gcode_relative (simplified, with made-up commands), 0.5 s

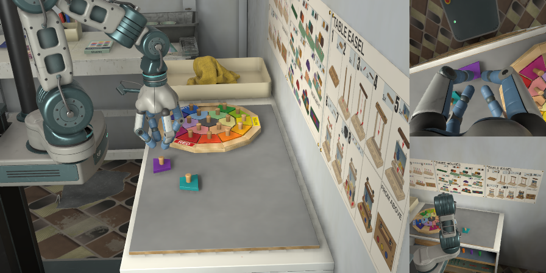R 350 -39 82, 1 1 -100, 87 49 1, 28, tips 0 -24 157, 23 0 157, 0 23 157, -23 0 158. Base. Camera 490 -1137 655, -2 89 -46, 100 1 -3

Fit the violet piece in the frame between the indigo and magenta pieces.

G91 G1 X-2.2 Y-14.5 Z-16.0 A0.0 B0.0 C0.6 S28.0
